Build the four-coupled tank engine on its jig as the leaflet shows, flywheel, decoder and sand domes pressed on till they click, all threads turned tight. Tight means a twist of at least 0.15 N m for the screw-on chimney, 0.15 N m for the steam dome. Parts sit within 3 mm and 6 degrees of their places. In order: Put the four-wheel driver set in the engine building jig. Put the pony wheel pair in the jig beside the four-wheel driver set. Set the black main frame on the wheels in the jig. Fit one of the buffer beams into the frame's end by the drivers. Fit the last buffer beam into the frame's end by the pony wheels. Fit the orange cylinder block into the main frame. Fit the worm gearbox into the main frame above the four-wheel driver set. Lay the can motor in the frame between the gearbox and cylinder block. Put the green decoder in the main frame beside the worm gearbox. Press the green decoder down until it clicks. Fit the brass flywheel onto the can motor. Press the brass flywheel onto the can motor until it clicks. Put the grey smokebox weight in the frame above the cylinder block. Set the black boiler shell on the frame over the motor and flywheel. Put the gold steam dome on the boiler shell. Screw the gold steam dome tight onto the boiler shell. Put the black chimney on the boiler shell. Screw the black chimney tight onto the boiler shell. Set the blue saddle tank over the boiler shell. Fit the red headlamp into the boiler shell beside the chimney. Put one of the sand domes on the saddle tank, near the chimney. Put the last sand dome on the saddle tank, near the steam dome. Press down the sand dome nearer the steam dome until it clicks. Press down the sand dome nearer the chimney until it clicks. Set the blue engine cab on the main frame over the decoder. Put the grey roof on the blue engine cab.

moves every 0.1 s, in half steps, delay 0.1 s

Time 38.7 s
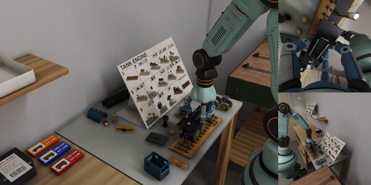C531 R553657462500600500579500439035t500456647i511511647m487511648e582527414

hold
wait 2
R500500502497498504500
R499502506495498505500
R499504506
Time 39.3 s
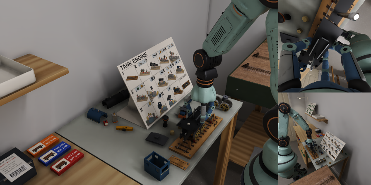C531 R553658462498600498579500439035t500456647i511511647m487511648e581527416

R500504502
R500502498
R500502498
hold
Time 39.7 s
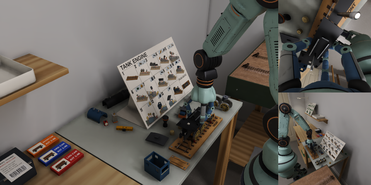C531 R553659462497600497579500439035t500456647i511511647m487512648e580528417

R500500500
R502500500
R502500500
R500502500
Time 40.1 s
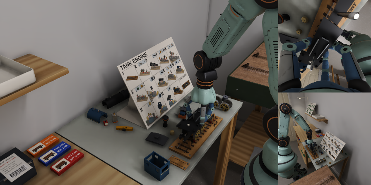C531 R553660462497600497579500439035t500456647i511511647m487512648e580528418

R500506500
R500506500
R500506500
R500506500
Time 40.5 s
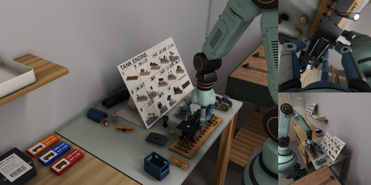C531 R553662462498600497579500439035t500456647i511511647m487512648e579529419

R500506500
R500506500
R500506500
R500506500
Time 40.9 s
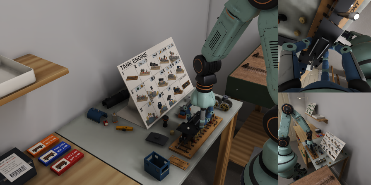C531 R553664462498600497579500439035t500456647i511511647m487512648e578529421

R500506500
R500506500
R500506500
R500506500
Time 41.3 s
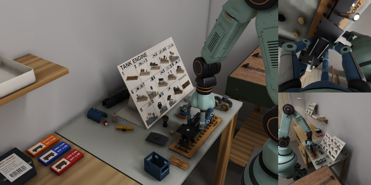C531 R553666462498600497579500439035t500456647i511511647m487512648e576530423

R500506500
R500504500i500495499
R500502500
R500502500
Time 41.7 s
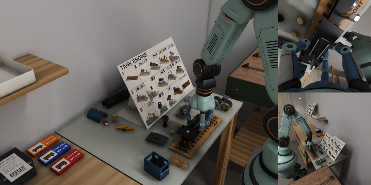C531 R553668462498600497579500439035t500457647i511512647m487512648e575531424

hold
Rt500511498
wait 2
Rt500490500i503502499m497502499
hold
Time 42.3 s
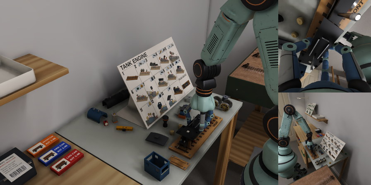C531 R553668462497600497579500439037t500456647i511513647m486512648e575531424

Rt500490500
R500500500t500490500i505502501m495502501
Rt500490499i505501502m495501502
R500504500i503500502m496500502
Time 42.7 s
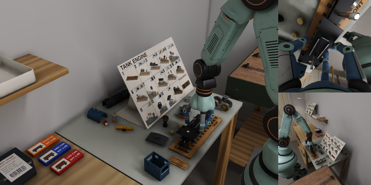C531 R553668462497600497579501439051t500443647i515515647m482515648e575531424

Rt500494500i500498500m500498500
Rm501496498
hold
Rt500497500m500496498
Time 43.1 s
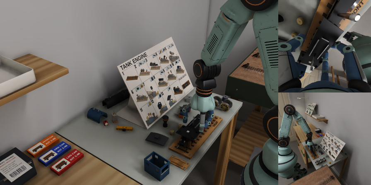C531 R553668462497600497579501439056t500435647i516514647m482512647e575531424

Rt500497500m500497499
Ri499499500m500497500
Rm500498501
R505498497
R509498493m500498501
R507500493m501500500
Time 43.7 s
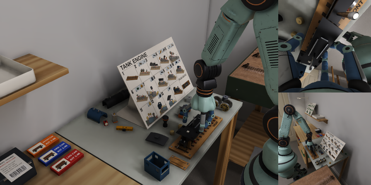C531 R554668462497600497579501439056t500433647i516513647m482511648e576530424

Ri501499499m499501499
Ri502498499m498501499
hold
R500496500t500502500
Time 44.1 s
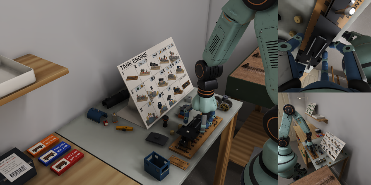C531 R554668461497600497579501439057t500433647i517511646m481512647e576530423

R500478500
R500460500i501500500
R496452501500492498500
R490450500500482498500
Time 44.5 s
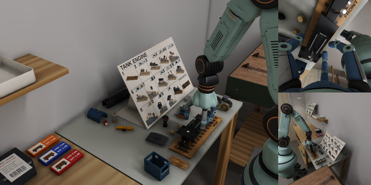C531 R554661461498600498581501441057t500434647i518511646m480512647e580528417

R474444500500466500500
R456440499502450502500
R433454502502438502500
R414474507502432500500
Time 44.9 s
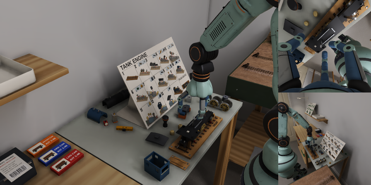C531 R542648461498600499598502479057t500434647i518511646m480512647e583526412

R399496513502432500500
R390512516502432502500
R388522518502434502500
R388526518502436502500
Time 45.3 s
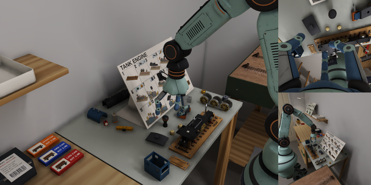C531 R521650465499600499597501524057t500434647i518511646m480512647e571531420

R388530518502436502500
R390534518500434502500
R390538520500432502500
R390542520502432502500
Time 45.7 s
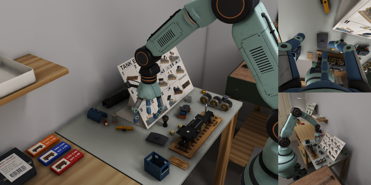C531 R497657468500600499573501568057t500434647i518511646m480512647e554542429

R400546519502430502500
R412548521502432502500
R432550520502438502500
R457550514502450502500
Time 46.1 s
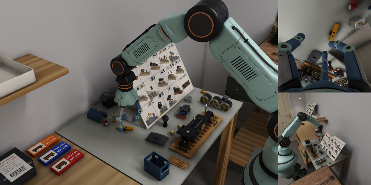C531 R477668473500600501527499596057t500434647i518511646m480512647e540556435

R478542509502468502500
R491532505502484502500
R498518502500494500500
hold
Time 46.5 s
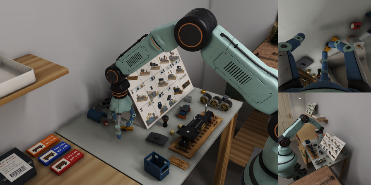C531 R475674474500600501515499599057t500434647i518511646m480512647e536561436

hold
hold
Rt500509500i515508501m485508500
Ri518510502m483510501
Ri518510501m483510501
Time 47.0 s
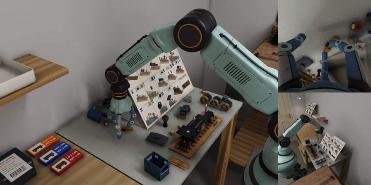C531 R475674474500600501515499599068t500441647i528516648m470517648e536561436

Ri518510499m482510499
Rt500501500i515509499m486508499
hold
Ri505503499
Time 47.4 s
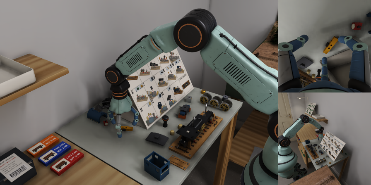C531 R475674474500600501515499599094t500444647i547527647m453527647e536561436

hold
hold
R502514500500500502500t500503500i497498500m502498500
R504526499498500502500t500508500i492495500m508495500
R502528498t500503500i497498500m502499500
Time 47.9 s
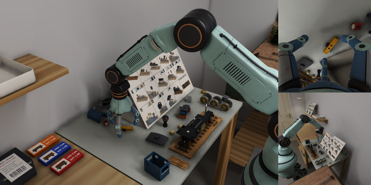C531 R475676474499600501515499599093t500445647i547527647m453527647e536562437

R500522500t500499500i502501500m498501500
R500512500
R500504500
Rt500499500m499501499
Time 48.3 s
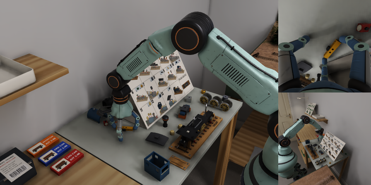C531 R475680474499600500515500599092t500446647i547527647m453527647e535564438

hold
Ri493496500m507496500
Rm507496500
Ri493496500m507496500
Ri493496500m507496500
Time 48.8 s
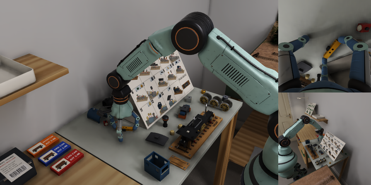C531 R475680474499600500515500599085t500446647i542524647m457524647e535564438

Ri492497499m508497499
Ri493498499
Rm507499499
hold
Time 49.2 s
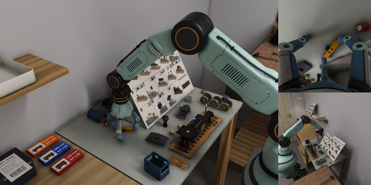C531 R475680474499600500515500599084t500446647i542522647m458522647e535564438

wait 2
R504484499500502500500
R511470492500506500500
R536464473500512500500
R565464455500518500500
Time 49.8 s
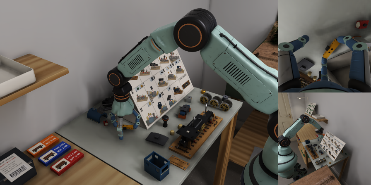C531 R481674470499600500522500598084t500446647i542522647m458522647e538558435

R584462442500522500500
R590464437500524498500
R592458437500524498500
R592452437500522498500
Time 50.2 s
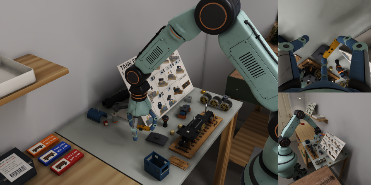C531 R500665456498600501539500592084t500446647i542522647m458522647e552542426

R596452440498522498500
R599456444498522498500
R598466452498522498500
R591478457498522498500
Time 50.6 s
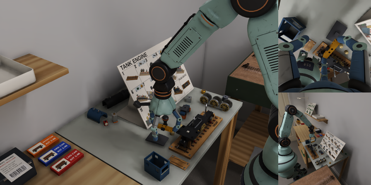C531 R519657445498600501552500586084t500446647i542522647m458522647e571531415

R572498468500520498500
R550516479500518498500
R524526489
R506526499
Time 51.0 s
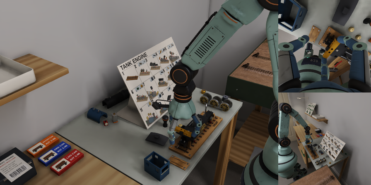C531 R530659440499600501562500579084t500446647i542522647m458523647e577528412

R500518500
hold
hold
hold
